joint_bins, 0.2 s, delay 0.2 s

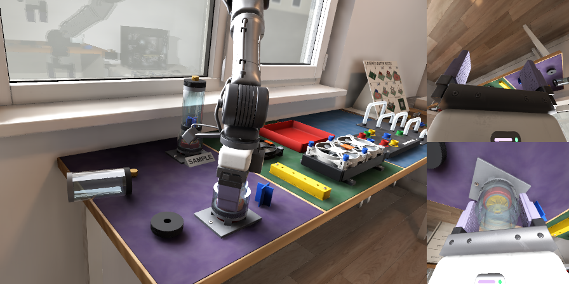R joints -15 -7 -1 69 -9 -55 103, 223 -163 59, 0 0 -100, -99 15 0, 72. L joints 20 -5 -4 72 -3 -93 6, 522 165 284, 0 0 -100, 0 -100 0, 94. Torso joints 717. Base. Camera 752 -178 360, -93 -6 -36, -10 99 10

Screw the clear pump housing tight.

128 128 128 128 128 128 128 224 128 128 128 128 128 128 128 255 128 128 128 128
